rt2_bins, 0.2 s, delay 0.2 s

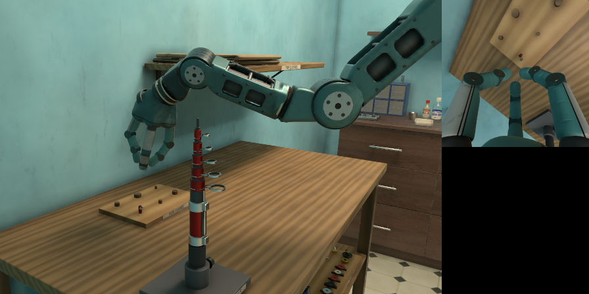R 661 207 143, 28 2 -96, -96 -5 -28, 17, tips 0 -17 152, 14 8 152, -15 8 152. Base. Camera 144 834 378, 45 -86 -25, -88 -47 2

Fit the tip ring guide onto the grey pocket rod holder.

0 128 128 112 128 128 128 225 128 128 128 128 128 128 128 128 128 128 128 128
